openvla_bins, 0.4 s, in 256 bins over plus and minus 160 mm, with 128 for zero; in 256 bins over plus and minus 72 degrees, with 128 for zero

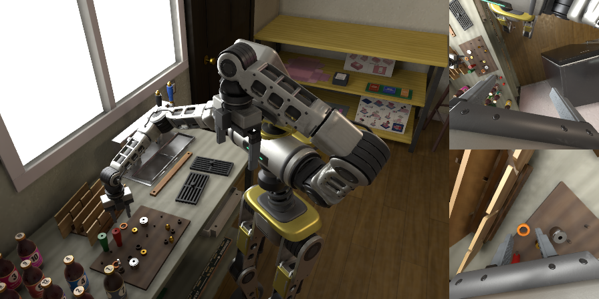R -408 267 1435, 1 81 59, 87 -30 39, 45. L 26 2 809, 1 81 59, 57 48 -67, 110. Base. Camera 1124, -1 -81 -59

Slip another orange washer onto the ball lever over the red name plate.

128 142 134 128 127 128 104 128 128 128 128 128 128 255 128 128 128
